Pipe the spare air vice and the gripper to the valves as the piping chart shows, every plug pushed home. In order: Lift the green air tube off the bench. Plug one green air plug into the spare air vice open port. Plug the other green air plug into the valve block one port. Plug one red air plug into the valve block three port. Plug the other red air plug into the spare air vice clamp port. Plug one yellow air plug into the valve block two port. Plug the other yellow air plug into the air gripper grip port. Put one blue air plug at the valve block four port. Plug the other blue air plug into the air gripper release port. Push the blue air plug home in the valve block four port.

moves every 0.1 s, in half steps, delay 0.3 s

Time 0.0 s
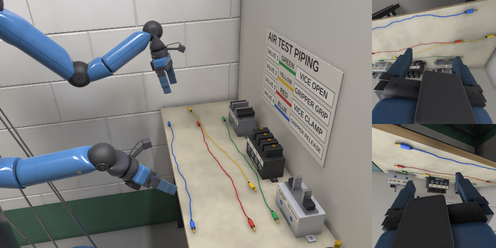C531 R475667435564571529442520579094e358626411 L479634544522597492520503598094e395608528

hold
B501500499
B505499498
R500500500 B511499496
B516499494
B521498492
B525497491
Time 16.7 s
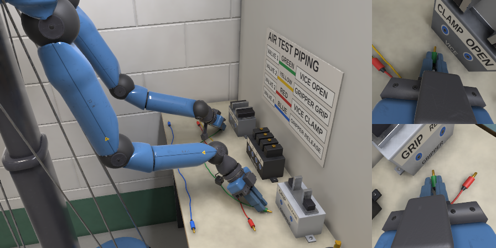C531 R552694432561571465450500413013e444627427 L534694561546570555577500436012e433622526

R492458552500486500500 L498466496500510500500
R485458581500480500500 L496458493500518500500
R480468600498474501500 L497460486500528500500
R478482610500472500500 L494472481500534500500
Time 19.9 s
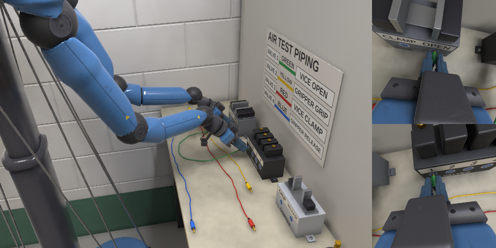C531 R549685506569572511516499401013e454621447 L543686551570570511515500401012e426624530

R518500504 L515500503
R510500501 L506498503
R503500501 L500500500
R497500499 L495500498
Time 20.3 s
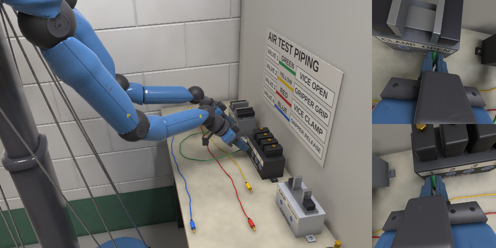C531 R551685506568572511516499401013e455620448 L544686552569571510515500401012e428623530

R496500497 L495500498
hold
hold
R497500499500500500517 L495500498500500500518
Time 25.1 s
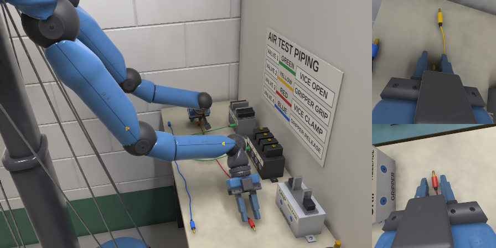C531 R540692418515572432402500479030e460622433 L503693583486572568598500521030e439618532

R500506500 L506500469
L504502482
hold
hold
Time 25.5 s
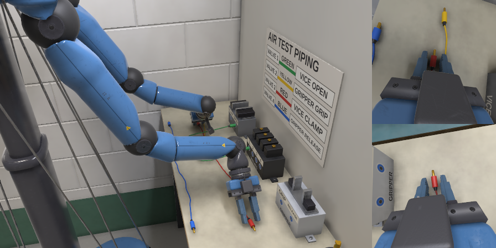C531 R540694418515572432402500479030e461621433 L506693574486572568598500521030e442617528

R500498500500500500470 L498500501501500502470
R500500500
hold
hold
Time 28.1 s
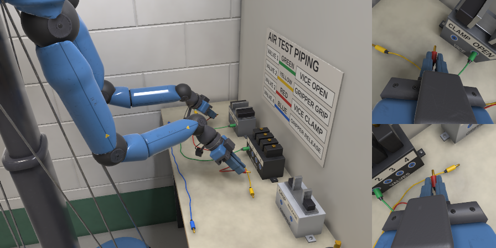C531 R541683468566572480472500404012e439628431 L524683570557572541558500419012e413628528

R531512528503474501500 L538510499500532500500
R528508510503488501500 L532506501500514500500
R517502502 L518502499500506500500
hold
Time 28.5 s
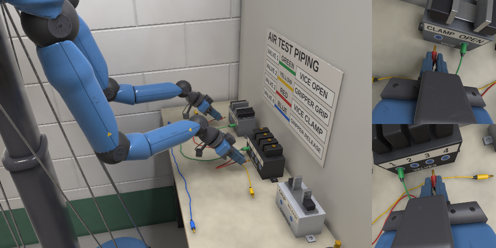C531 R544685485569572508512500401012e441627432 L532685568569571513518500402012e417627532

hold
hold
hold
hold
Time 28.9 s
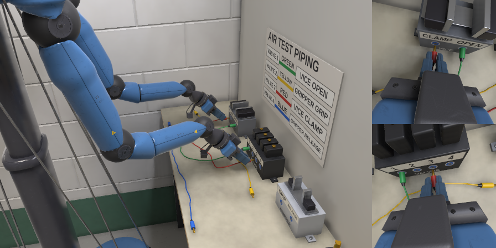C531 R548685486568572511515501401012e444627433 L535685568569571509514500401012e422625534

R506502499498498501500 L504502500
R511504499 L510502501501500502500
R511502499 L510500501
R510500501 L510498501
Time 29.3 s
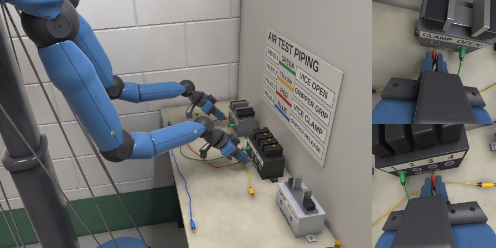C531 R548685485568572511515501401012e444627433 L535685568569571510514499401012e422625534

R513500502 L513498502
R515498503 L515498503
R518498504 L520500503
R524498503 L525500504
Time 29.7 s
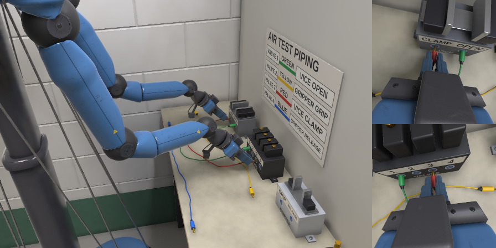C531 R550686486568572511516500401012e446626434 L538685568569572510514500401012e424624535

R527500503 L527500503
R528498505 L530498504
R531498506 L531498506
L530498504
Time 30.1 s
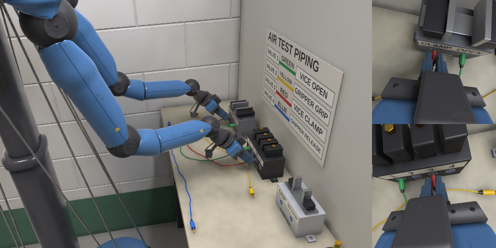C531 R552686486567573511516500401012e449625436 L539686569568573510514500401012e428623536

R518500504 L517500502
R508500502 L510500501
R501500502 L503500501
R496500500 L497500499
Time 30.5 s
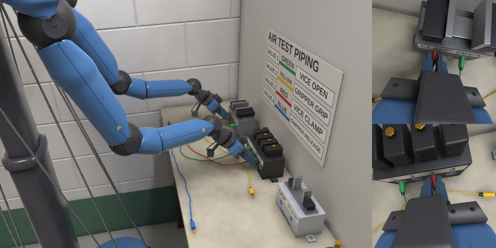C531 R554686486567574510515500401012e451624437 L541685569567573510514500401012e430622536

R495500498 L496500497501500497500
hold
hold
R497498499 B500500500
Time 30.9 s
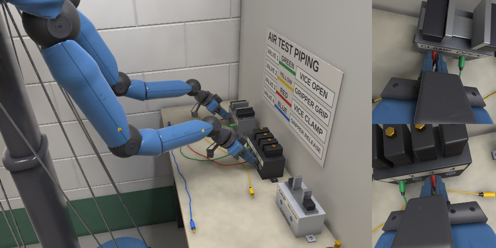C531 R554686486568573511515500401012e449625436 L541685569568572510514500401012e428623536

hold
hold
hold
hold
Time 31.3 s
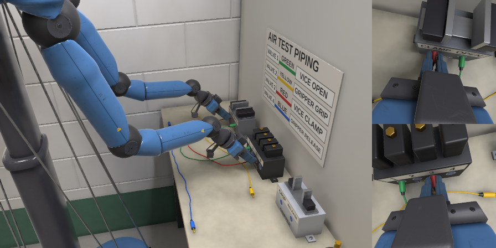C531 R554686486568572511515500401012e449625436 L541685569569572510515500401012e428623536

hold
hold
hold
R497498499500500500518 L497500499500500500518
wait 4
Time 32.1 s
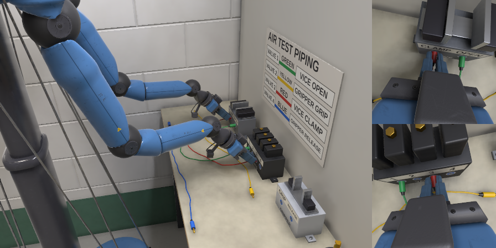C531 R554686486568572511515500401012e449625436 L541685569569572511515500401012e427623535

hold
R500496500 L498494501
R494486497498502501500 L490482503500496500500
R484476491498508501500 L479472507500490500500
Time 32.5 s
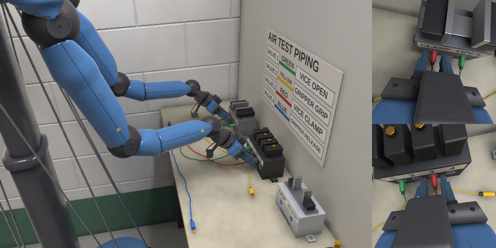C531 R553686486568572511515500401030e449625436 L540686569569572510515500401030e427623535

R482472480499524503500 L466470521500474500500
R486474471500538504500 L457474535500458500500
R491482466501546506500 L459484541500448500500
R494494464502550508500 L461494546502446499500
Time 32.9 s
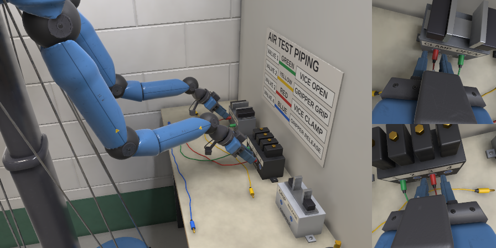C531 R552683485568573508513499401030e447626435 L538682569568572513518500402030e424625534

R497502465500552509500 L462502548502444499500
R498504467501550506500 L461506546500444500500
R497506465503550505500 L460504544500444500500
R497506465504552507500 L458504544500444500500
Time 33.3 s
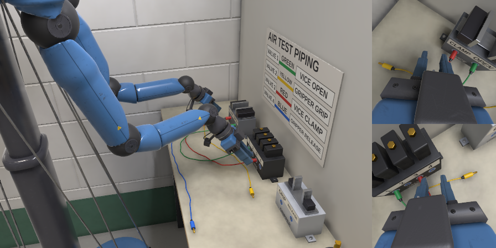C531 R549679477562577484474500403030e449625437 L527679580557571540557500418030e419626531

R495504466504552507500 L458504544502444499500
R493504467504550507500 L457506542502444499500
R494506469506550506500 L459506541500444500500
R495506471507550505500 L459506541500444500500
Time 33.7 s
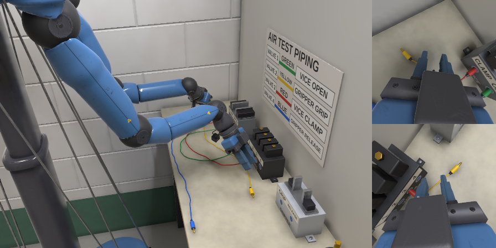C531 R549680469548580464439500421030e456621443 L518680590536571560586500449030e421626531

R495506471506550503500 L456506540500444500500
R494506472506550503500 L457506537500446500500
R495504473506548503500 L459504534500448500500
R494504476505542502500 L462502530500454500500
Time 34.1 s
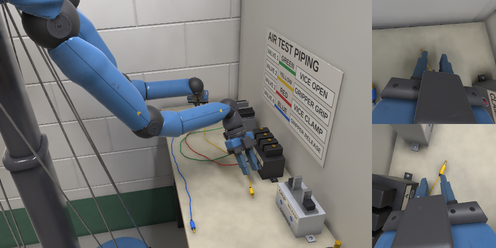C531 R547682462528583452413500450030e465616446 L509681599508571570599500490030e429623534

R496502484504530503500 L471502523500466500500
R497500490503518501500 L482502512499478503500
R498500496502508499500 L491500505498488501500
L498498501500496500500
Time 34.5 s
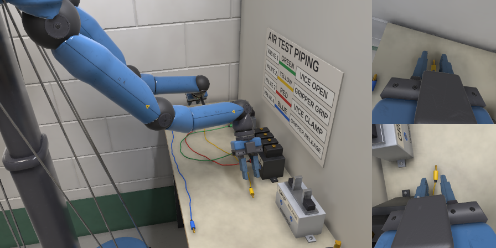C531 R546683456509586450402500482030e473611448 L500682606482571568596499527030e438618539

R499498498500500500500
hold
R500502500 L501500497
R501510497 L509502488500502500500
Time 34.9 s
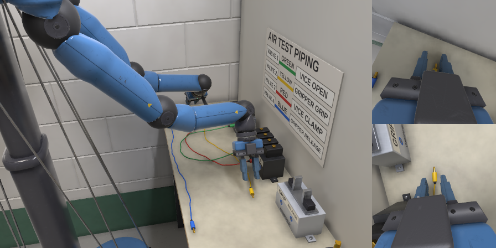C531 R546683456506586450401500488030e475610448 L499682607476571566594500534030e442616541

R502516495 L518506479500504500500
R502526492 L527512469500506500500
R502534492 L529520466499508498500
R503534494 L518536479
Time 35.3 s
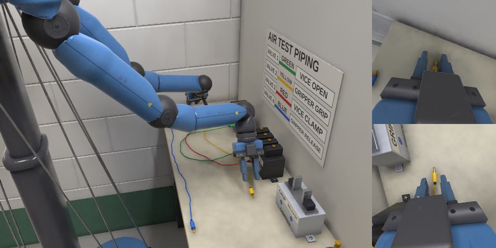C531 R546685455506586450401500488030e476610448 L500683606477571567594500533030e442616541

R503528496503500501500 L505546493
R500518500 L502536499
R498512501 L500522500
L499510498
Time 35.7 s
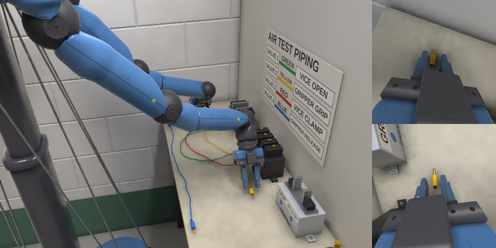C531 R547692453506586450401500488030e479606449 L505689600480571568596500529030e447613539

R500500500 L497502499
L500498500500500500500
R499500498500500500470 L500498500500500500470
L500500500
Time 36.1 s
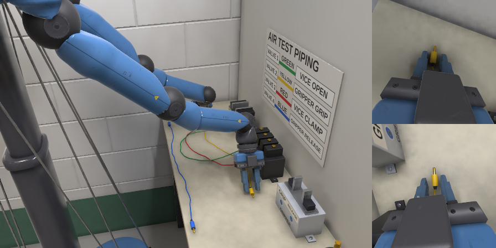C531 R547694454506587451401500488030e481604450 L505694600480571567596500529030e452609541

hold
hold
hold
hold
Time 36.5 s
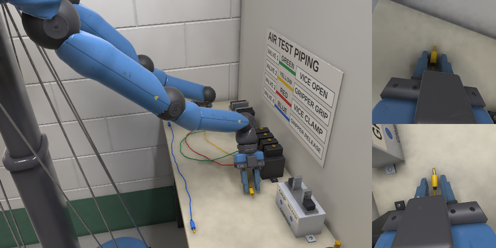C531 R547694453506587451401500488027e482604450 L505694600480571567596500529022e452609541

hold
hold
R502486499500496500500 L503482494500504500500
R503474496500488500500 L509462484501512502500
R501468490499480498500 L514448467501522502500
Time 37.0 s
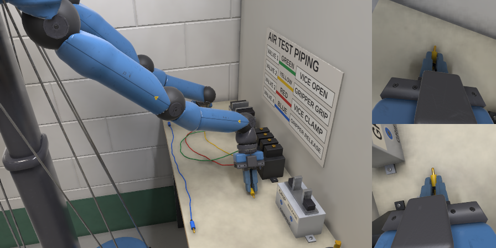C531 R547694453506587451401500488013e482604450 L505694600480571567596499529012e452609541

R500468484499474498500 L519440455500530500500
R499470478500466500500 L525448436500538500500
R502476474500458500500 L536468412501550502500
R504482470498454501500 L543488395501556502500
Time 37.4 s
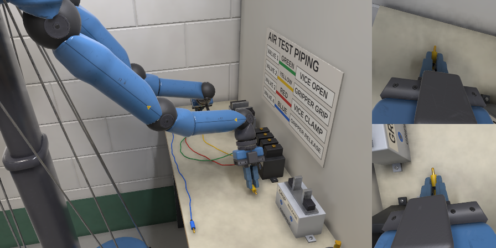C531 R547689452512587452403500477013e475611446 L508685595488571569599500517012e443616536

R506488469498452501500 L542498386500554500500
R503494471500452500500 L539500383500552500500
R503496471499454498500 L536502382500550500500
R501498472499454498500 L536502382499548498500
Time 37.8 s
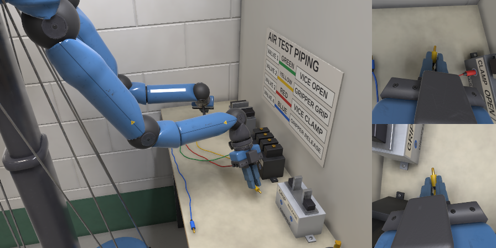C531 R548684446526587458415500447013e463620438 L516679575514571569598501480012e430623528

R500500470500452500500 L536500382497548499500
R500500470500452500500 L533502382498548501500
R501500472500452500500 L532502380500546500500
R499500473500452500500 L534502379500546500500
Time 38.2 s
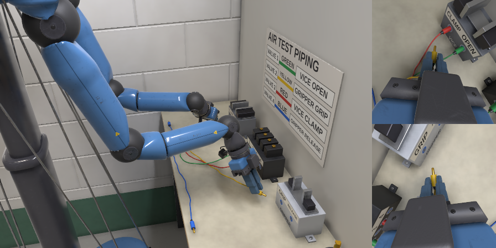C531 R548683440540587470440500420013e452625430 L524679549539571559583500445012e423625522

R499500473500454500500 L534500379498548501500
R500502475500454500500 L532500380498548501500
R503502476500452500500 L532502380497546499500
R511506483499456498500 L536512396497546499500
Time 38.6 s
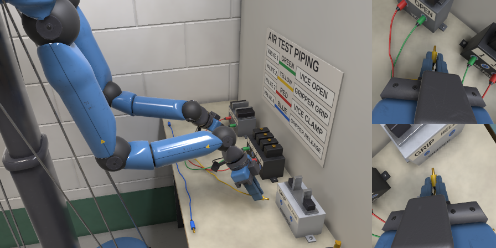C531 R548683435547587485469500405013e443628425 L530680526555571545562501422012e422626518

R526512493499466498500 L544528426500544500500
R532512501498476501500 L543532458500534500500
R528508505499488503500 L538522486498518501500
R518502504500496500500 L524510503498506501500
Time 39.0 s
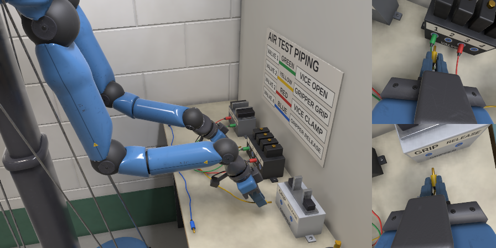C531 R549684429550587502504500400013e440628422 L538681500567571522531501405012e425624514

L509502504
hold
hold
hold
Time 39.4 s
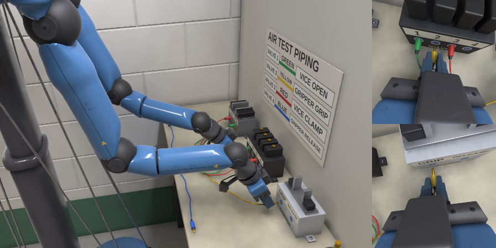C531 R556686430549587507515500401013e447627421 L546686495569572511515500401012e432621513

hold
hold
R503502501 L501502502
hold
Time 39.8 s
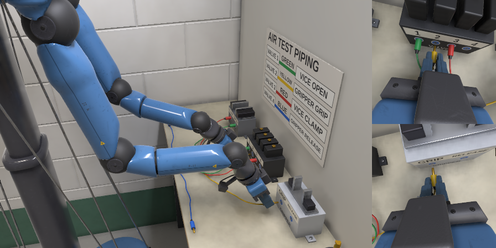C531 R555686430549587507515500401013e447627421 L546686495569571511515500401012e433621513

hold
hold
R502496499501494502500 L503496501500502500500
R506496499501490502500 L507496501499504498500
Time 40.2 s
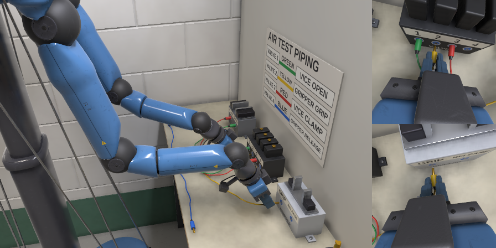C531 R556686430549587507515500401013e447627421 L546686495569571511515500401012e433621513

R511498499 L510496501
R512500500500498500500 L512498500
R513498502 L514500501
R515498503 L515500503
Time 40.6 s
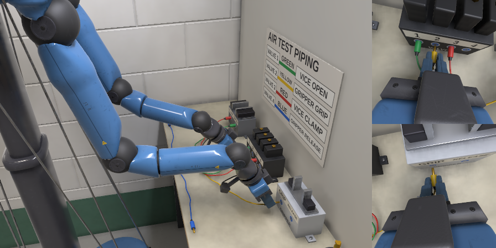C531 R556686430548587510519500402013e448627421 L547686495570571510513500401012e433621513

R520498503 L517498502
R523498504 L524498503
R527500503 L527498503
R528500505 L527498503
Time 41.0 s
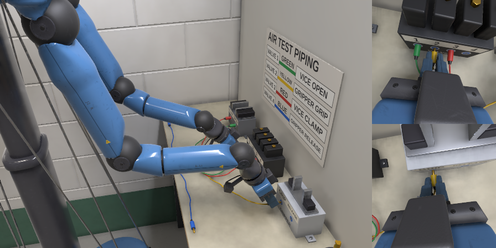C531 R559686430548587510520500402013e451626421 L550686496570571510514500401012e436620512

R528498505 L529498503
R528500505 L528498501
R518498504 L516498500
R506498503 L509498500
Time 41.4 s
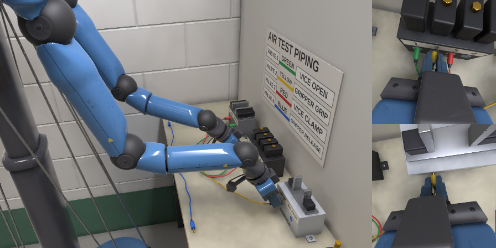C531 R561686430547588510520500402013e455625421 L552686496569572510514500401012e439618512

R498498501 L502498499
R494498501 L496498497
R494498501 L495498498
hold
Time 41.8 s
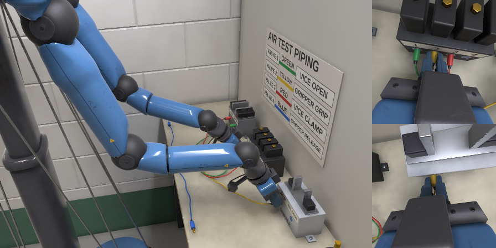C531 R561686430547588509520500402013e455625422 L552686496569572510514500401012e439618512

hold
R497498499500500500500 B500500500
hold
hold
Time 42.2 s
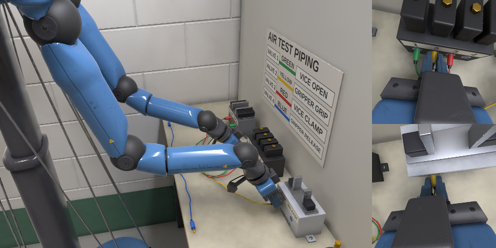C531 R561686430548587509519500402013e453625421 L552686496570571510514500401012e438619512

hold
R497498499500500500518 L497498499500500500518
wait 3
R498498501
hold
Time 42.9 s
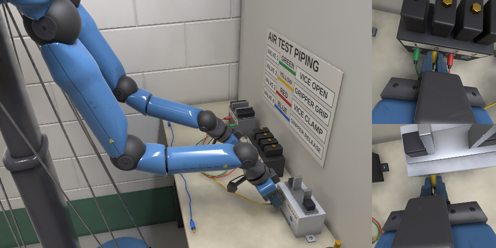C531 R561686430548587509519500402013e453625421 L552686496570571510514500401012e438619512

R496494500 L496494502
R487482498500502500500 L486480503500498500500
R473474497501510497500 L469470515500490500500
R451470495501524497500 L447468540500476500500
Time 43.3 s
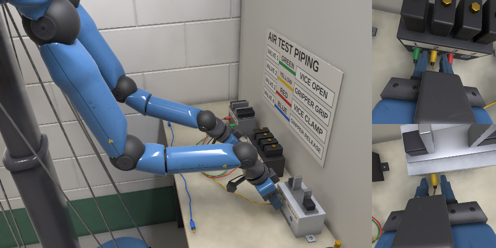C531 R561686430548587509519500402031e453625421 L551685496570571510514500401030e438619512

R434474493500538496500 L428474564500464500500
R430484493499548494500 L421486580501456502500
R430494493501550493500 L418496588499450503500
R432502492499550494500 L420502592498448501500
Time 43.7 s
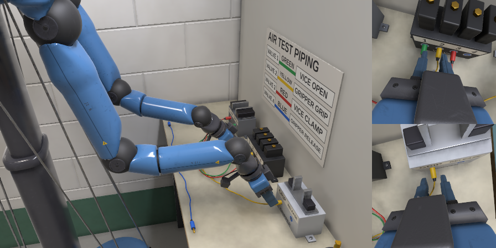C531 R555681429550587505510500401031e446627422 L545680500568571516523500403030e429623514

R434504488497552495500 L422506591500448500500
R434504488496552493500 L419508590501448502500
R432506489496552493500 L416508589501448502500
R429506491496552493500 L416506589501448502500
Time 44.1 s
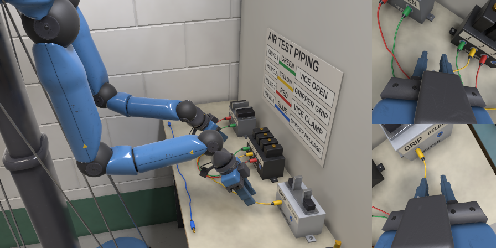C531 R541679428553584488478500402031e430629421 L529678516560572535551499414030e416627519

R429504491496552493500 L415506587500448500500
R429504491495552496500 L414506588500448500500
R430506493495550498500 L413508586499448503500
R428508494495550498500 L416508585499448503500
